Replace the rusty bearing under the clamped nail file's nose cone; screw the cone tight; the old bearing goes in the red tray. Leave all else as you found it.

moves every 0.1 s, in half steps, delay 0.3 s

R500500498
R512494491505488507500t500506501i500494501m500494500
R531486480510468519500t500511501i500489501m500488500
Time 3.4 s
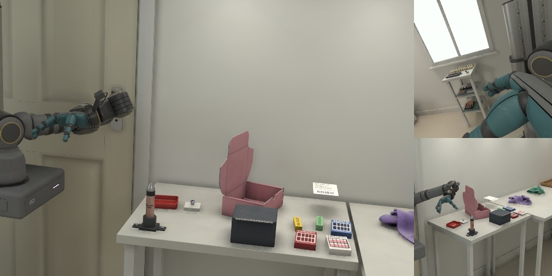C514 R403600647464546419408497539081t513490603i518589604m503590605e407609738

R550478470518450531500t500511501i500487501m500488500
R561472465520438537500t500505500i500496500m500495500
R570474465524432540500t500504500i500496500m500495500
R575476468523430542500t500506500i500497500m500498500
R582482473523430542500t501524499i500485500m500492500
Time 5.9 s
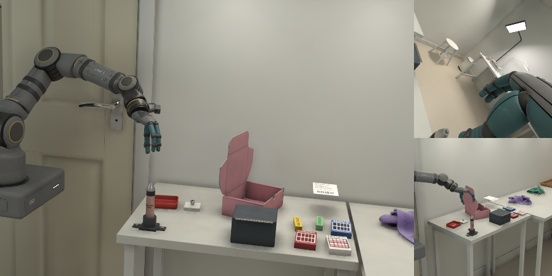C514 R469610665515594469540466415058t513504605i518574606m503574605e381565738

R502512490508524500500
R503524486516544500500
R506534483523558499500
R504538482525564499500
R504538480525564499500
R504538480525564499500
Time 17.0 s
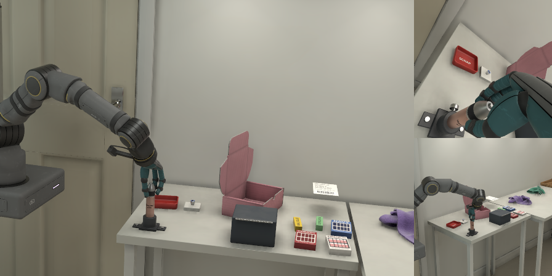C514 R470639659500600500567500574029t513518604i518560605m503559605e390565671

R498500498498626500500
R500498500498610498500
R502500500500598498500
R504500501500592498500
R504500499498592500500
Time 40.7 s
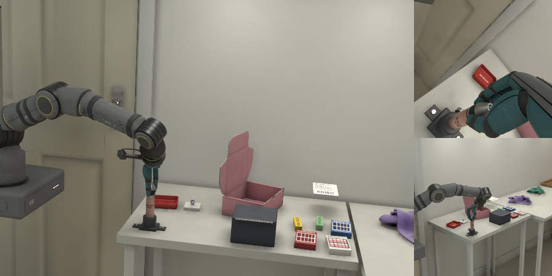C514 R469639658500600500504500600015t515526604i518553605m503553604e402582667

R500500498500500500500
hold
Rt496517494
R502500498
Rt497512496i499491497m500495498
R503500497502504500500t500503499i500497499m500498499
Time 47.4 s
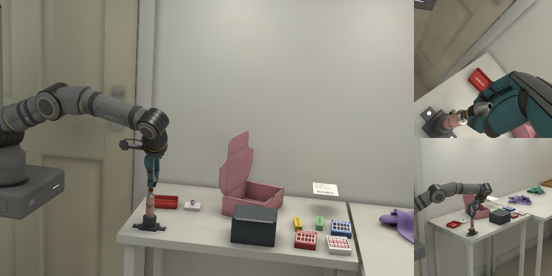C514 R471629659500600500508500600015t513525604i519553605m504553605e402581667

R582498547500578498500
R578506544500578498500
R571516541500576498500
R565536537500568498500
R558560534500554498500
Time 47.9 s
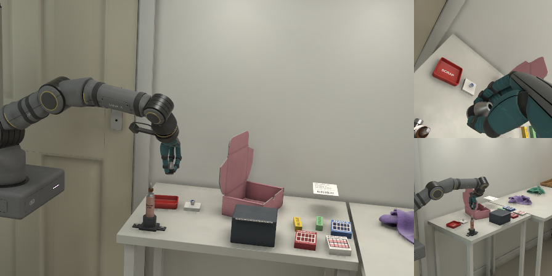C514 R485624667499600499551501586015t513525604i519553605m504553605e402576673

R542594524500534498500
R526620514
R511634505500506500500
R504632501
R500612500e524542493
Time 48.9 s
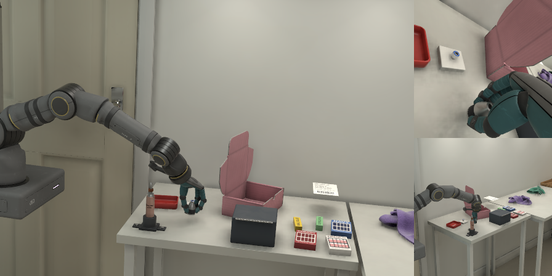C514 R498660675500600500582500558015t513525604i519553605m504553605e409584676

R500502500
Rt503518494i498487495
hold
hold
R500500500t501510497i500493498m500497499
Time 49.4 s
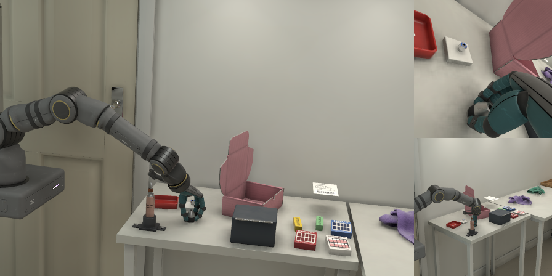C514 R498663675500600500582500558015t513525604i519553605m504553605e409585675

R500498500t499500500i501500500m500500501
Rt499499500i501501500m500501500
R500496500t499499500i500502500m500502500
Rt500499500i500502500m500503500
R500492498t500498500i500503500m500503500
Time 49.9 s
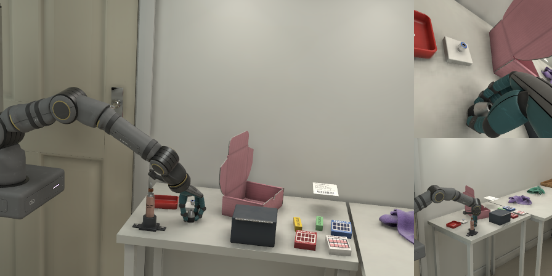C514 R498663675500600500582500558018t513523604i519554605m503553605e409585676

R498476498t500492500i500508500m500508500
R498456498t500491500i499509500m500509500
R500432500
R500420500m500504500
R500422500
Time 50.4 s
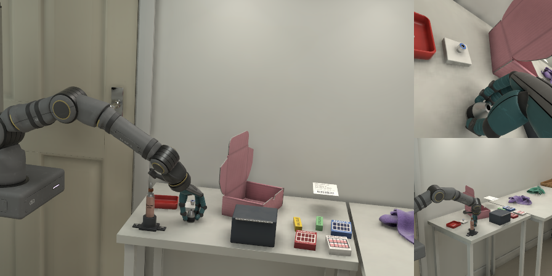C514 R498661675500600500582500558029t513519604i519560605m503560605e408584676

R498436500
R500458498
hold
hold
hold
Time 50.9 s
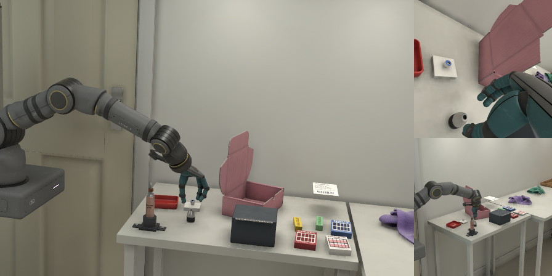C514 R498646675500600500581500558039t513513604i518565605m503565605e406578678

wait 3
Rt500497501i500504501m500496498
Rt500490501i498512501m500483489
Rt500482500i496519499m501476476
Rt500480498i496519497m502477465
Rm502488470
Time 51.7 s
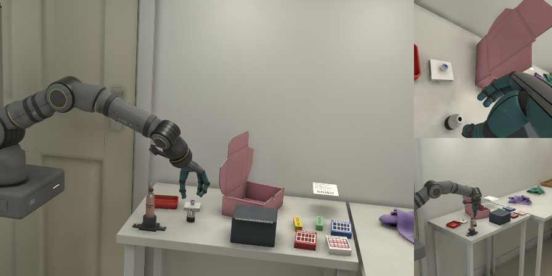C514 R498645675500600500582500558042t513510605i517570606m503559602e406578678

hold
Rm500499493
hold
Rt500501501i499498501m500500498
R500482500t500509499i499490498m500500499
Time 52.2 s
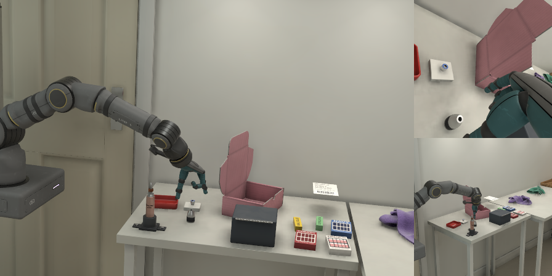C514 R498645675500600500582500558060t513490603i513589604m505537564e406578678

R500456500t500513495i499483490
R495420497t500512494i500485488
R485392493t501507495i500496494
R458398476500498500500t498500492i500499496
R422432454500494500500t495495492
R394472435500490500500
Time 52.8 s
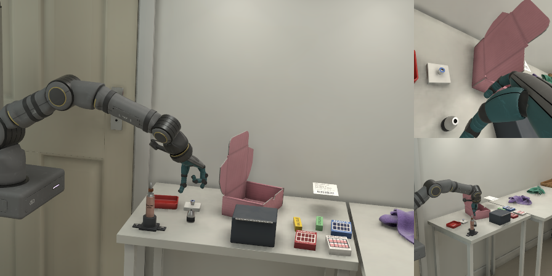C514 R498637675500600500582500558033t517508603i513571594m505537562e404574679

R381498430500488500500
R391510436500490500500t499500495i500499500
R411512449500492500500t500505499i501494499m500500499
R441510464500494502500t500501497i500500501m500499500
Rt500503500i500497500m500500499
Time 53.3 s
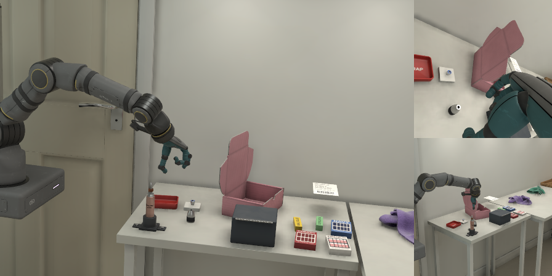C514 R480626664501600500578500562035t513506596i512571592m505537562e390562676

Rt500499498i500503501m500500501
Ri500502500
R498500500
hold
hold
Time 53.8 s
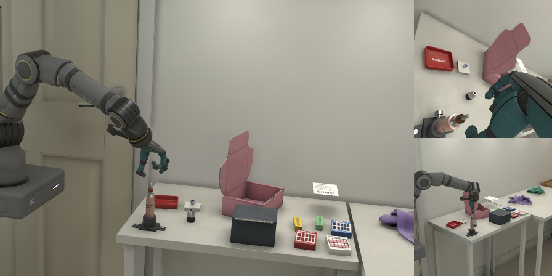C514 R470628659500600500576500565032t513509593i513569593m505536563e386560675

R500518498t500503498i500497499
R503538497t500505498i500495499
R503556497
R502560498t501505499i501495499
R500554500t501505500i501495500
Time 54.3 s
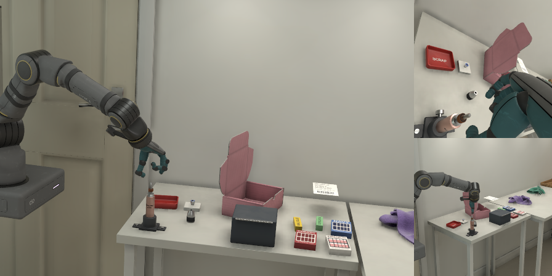C514 R470630658500600500576500565029t513511591i513568592m505536563e386560674

R500542500i501495500
R500524500i500495500
R500512500i500495500
Rt500502500i500495500
Rt500503500i500495500
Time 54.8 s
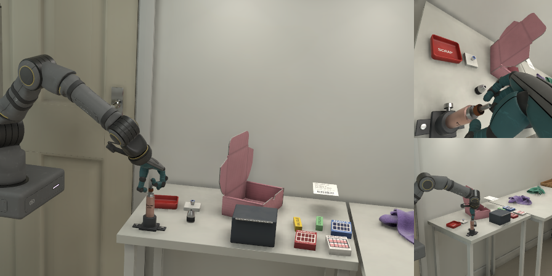C514 R471640658500600500576500565019t514517591i514560591m505536563e388563672

Rt501504500i501495500
Rt501504500i501495500
Rt501504500i501495500
Rt500504500i500495500
Rt500504500i500495500
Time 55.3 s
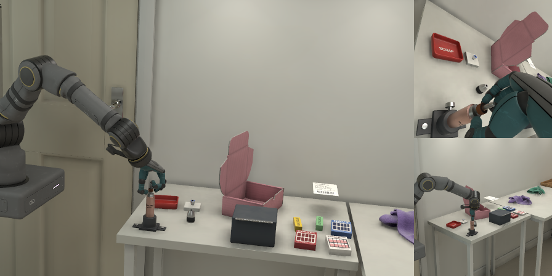C514 R470641658500600500576500565011t514521591i515553592m505536563e389563672

Rt500504500i500495500
Rt500504500i500500499
Rt500500499i501498499m500500499
Rt500503497i501495497m500500498
Rt501506496i502492496m500500497
Ri501492496m500500497
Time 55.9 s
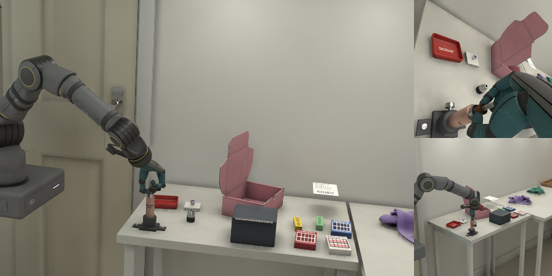C514 R471641658500600500576500565005t515525591i516549592m505537562e389563672

Rt501507497i501492496m500500497
R498494500t501512495i502488493m500500497
R498488500t502517491i504484489
R498482498i504484489m500500497
R500478498t503518491i504483489
R500478500m500500497
R500482500i504482487
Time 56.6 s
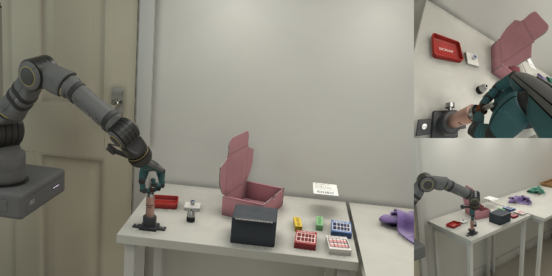C514 R470641658500600500576500565002t514527590i516547591m505537557e388563672

hold
R500484500t502517489m500501499
hold
hold
R498486500
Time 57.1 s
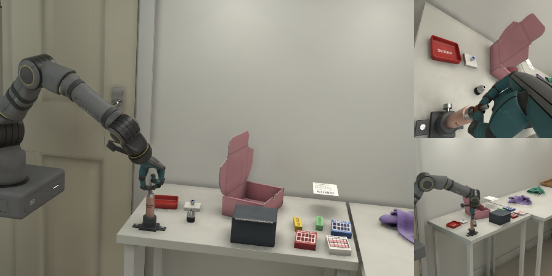C514 R471639658500600500576500565002t515527591i516547593m505537554e388562672

R498480500t502515491i504484488m500500499
R498476500t501514492i503485489
R498474500i503485490
R498474500t501513493i503486490
R498472500
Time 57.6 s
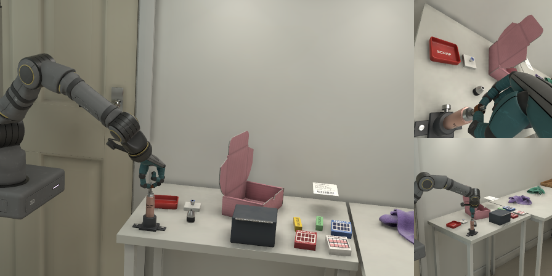C514 R471636658500600500576500565002t515527591i515547593m505538553e387562673

R500468500t502512493
R498468500
R500474500
Ri502487492
R500492498
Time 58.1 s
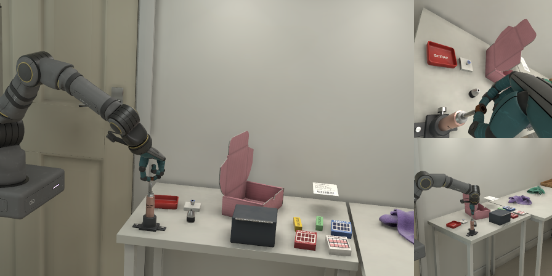C514 R471631658500600500576500565002t514527590i516546592m505538552e386560674

hold
hold
hold
hold
Rt502512495
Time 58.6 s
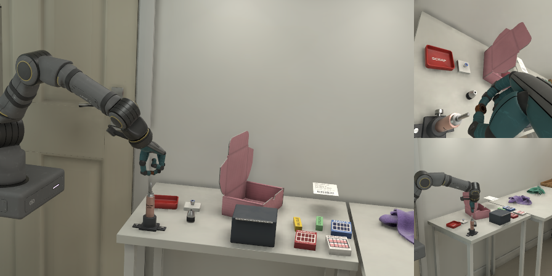C514 R471628658500600500576500565003t514527590i516546592m505538552e386560674

R500492510505498497500t502511495i502488492
R502480525510498490500t502510496i501489493
R508472557519496480500
R513478595532492466500t502509496i502490493
R515496624543488454500
R516520637551486446500t502509497i501490494e487500485
R517548633544488452500i502491495
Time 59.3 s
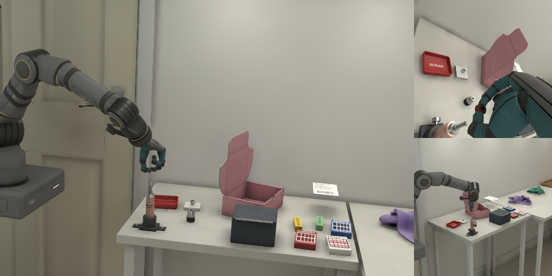C514 R471625664507600507575491566003t515527590i517546592m505538552e383558675

R521576626525490473500
R519598613506492493500
R518612601495494503500t500509496
R512608581494494507500
R511594562494496507500
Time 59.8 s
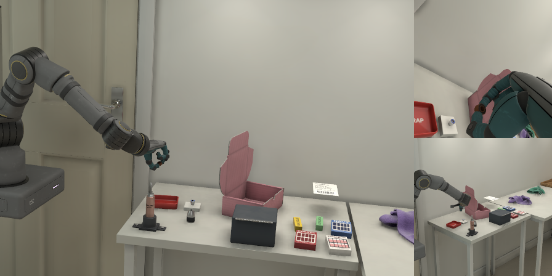C514 R476633692533588534561452564003t516526591i516546592m505538552e385561672

R507566541
R503536521
hold
hold
hold
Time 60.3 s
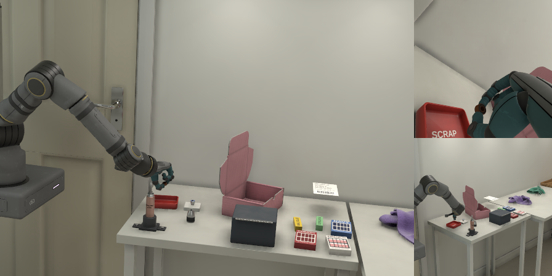C514 R479652707528590532560457567003t515526591i516546592m505538552e394569670

R505520503
R509542506498500500500
R512554509
R508548508
R505528505
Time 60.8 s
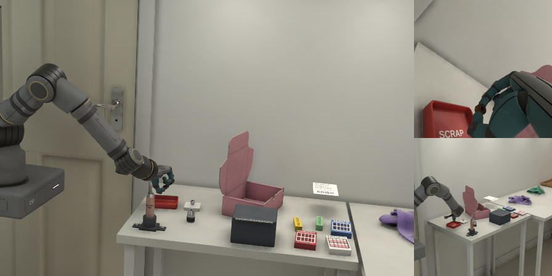C514 R479656708528590532560457567003t515526591i516546592m505538552e396571669

hold
R502502500
hold
R500500498
hold
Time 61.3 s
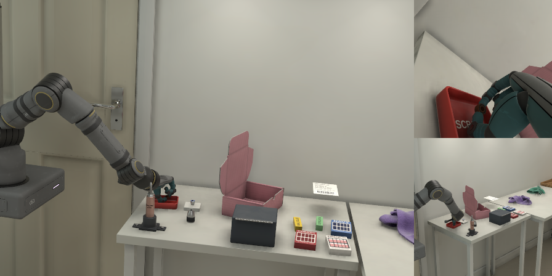C514 R481662709528591531560458568003t515526591i516546592m505538552e399575668

Rt501505498i500495497
R500498500t500501500i500499500
R500496500t500499500i500501500
R500494500t500498500i501501500
Rt500498499i501502499
R500496500t500497499i500502499
R500496500t499495499i499508499m500499504
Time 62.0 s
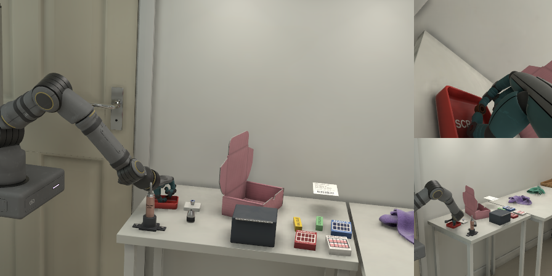C514 R480662709528591531560458568005t515525591i516548593m505538552e399575668

R500496500t499497500i498507500m500500505
R498484500t499501500m500500505
R498464498502500498500m500500505
R498436498505500495500t500503500m500500505
R500414498508498492500
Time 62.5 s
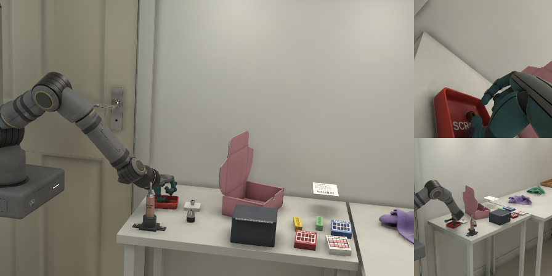C514 R480661709529591531560458568014t514520590i515555592m505537556e398575668

R498408498510498492500m500500502
R498418500510500494500
R498440500507500495500
hold
hold
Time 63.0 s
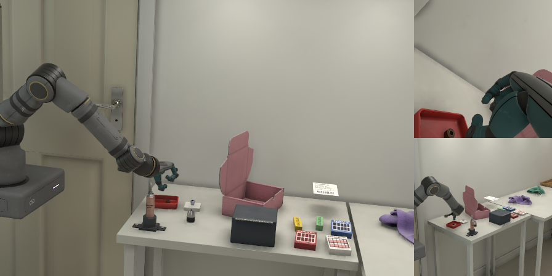C514 R480647709532588535558452566011t514523590i515556592m505537562e392567670

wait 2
Rt500499501i500501501m500500501
Rt500494507i499508508m499501510
Rt500482513i501520513m499509527
Rt500473512i503526511m499533539
Rt499474506i505523504m500550532
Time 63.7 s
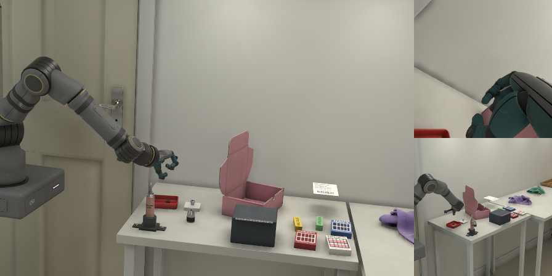C514 R480641709533587537557450565011t514523591i515557593m505537563e391565671

Ri505513500m501539516
Rt499492499m501525502
hold
hold
R518496494495504505500t500507501i500497500m500496500
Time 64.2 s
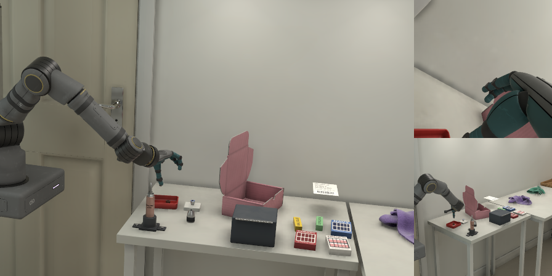C514 R480641709533587537557450565081t513492604i519588605m505582606e391565671

R533496489489506512500t500513501i500491500m500489500
R551496485478512526500t500515501i500490500m500488500
R557498484467518536500t500512500i500492499m500488500
R563498484460524542500t499511500i500492499m500488500
R566502482457526544500t499506500i500489500m500488500
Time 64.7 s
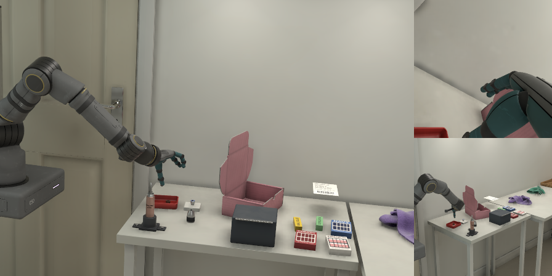C514 R483641708530589534561455565069t513499605i520580606m505581605e393565674

R564514482463524537500t500505500i500490500m500495500
R557530484471520530500t500504500i500495500m500495500
R538544488i500497500
R520550492492506508500t500503500i500498500
R507536495t501518496i499489498m500491497
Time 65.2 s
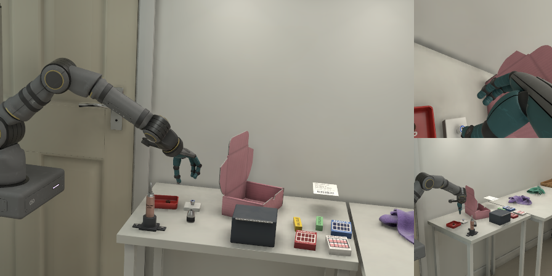C514 R495643704506600506578492562042t513511605i520566605m505567605e403569690

Rt500504500i500498500m500498500
Rt500497500i501502500m500502500
R498500500
hold
hold
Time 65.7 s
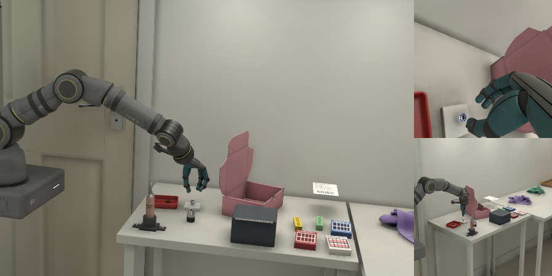C514 R499650702500600500581500559025t513522604i519559605m505560604e407574691

R500522498t500505500i500495500m500496500
R500542498t500505500i500495500
R500552498
R498544498t500504500i500496500m500496500
R498528498i500496500
